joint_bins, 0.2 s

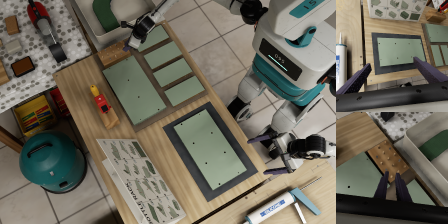R joints 70 82 -73 90 59 -75 -111, 482 -632 96, 28 -42 -86, -84 -55 0, 20. L joints 71 69 -50 121 97 -78 -136, 456 212 232, 36 -44 -82, -19 -90 40, 128. Torso joints 329. Base. Camera 937 314 1628, -22 -32 -92, -75 66 -5

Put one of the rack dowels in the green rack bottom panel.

123 124 126 120 126 136 130 40 128 128 128 128 128 128 128 255 128 128 128 128
